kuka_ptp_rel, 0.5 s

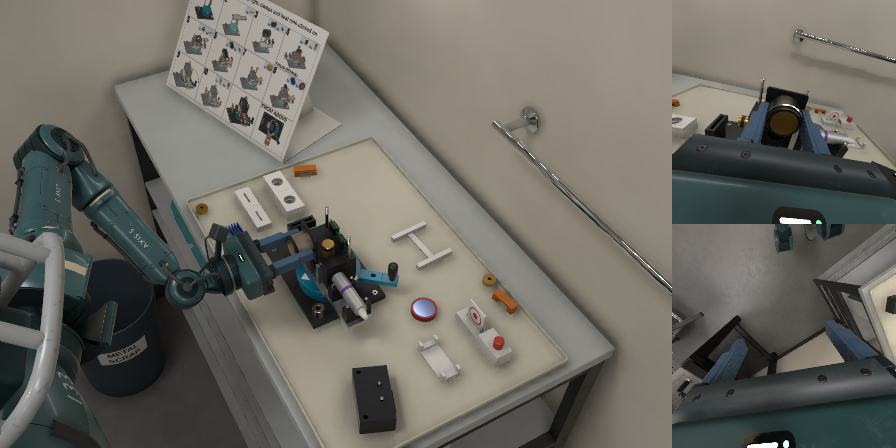R joints 131 48 -103 112 -58 97 -117, 371 -189 1168, 0 0 -100, 0 100 0, 110. L joints 96 104 -144 131 -53 -68 -54, 376 476 989, 91 41 0, 41 -91 0, 43. Torso joints 411. Base. Camera 384 -379 1935, 4 69 -72, 100 -6 0

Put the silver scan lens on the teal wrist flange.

L: PTP_REL {A1 -4.43, A2 -3.44, A3 2.38, A4 -1.69, A5 0.34, A6 -2.66, A7 2.67}
L: GRIP(32.7)
